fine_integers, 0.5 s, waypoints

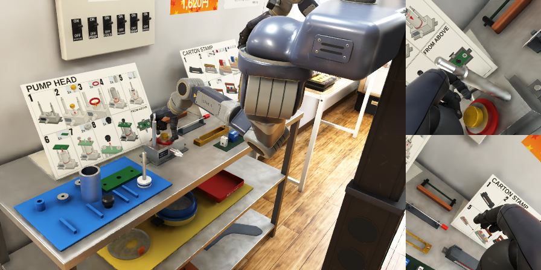R 446 -353 351, 0 0 -100, 100 0 0, 96, tips 15 -12 123, 21 106 124, 4 106 125, -13 107 122, -28 104 102. L 573 -40 60, -2 10 -99, -100 9 3, 38, tips 15 -11 115, 15 -84 116, 6 -44 66, -10 -42 58, -22 -41 53. Base. Camera -182 752 643, 53 -71 -46, -78 -63 7
44595,-35307,35120,-22188,-22183,-17,9600,1494,-1202,12307,2112,10563,12425,394,10631,12533,-1255,10666,12163,-2814,10435,10223,57333,-3980,5999,-20820,22784,1410,3813,1523,-1083,11459,1535,-8391,11628,604,-4401,6600,-1026,-4165,5817,-2175,-4073,5303,0,0,0

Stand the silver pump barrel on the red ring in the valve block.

44618,-35300,35115,-22191,-22186,-16,9600,1492,-1201,12307,2112,10562,12425,393,10631,12533,-1256,10666,12164,-2815,10434,10224,57365,-3999,7287,-20811,22782,1414,3876,1492,-987,11498,1541,-8398,11667,603,-4342,7399,-1021,-4097,6418,-2128,-3949,5841,-12,19,1
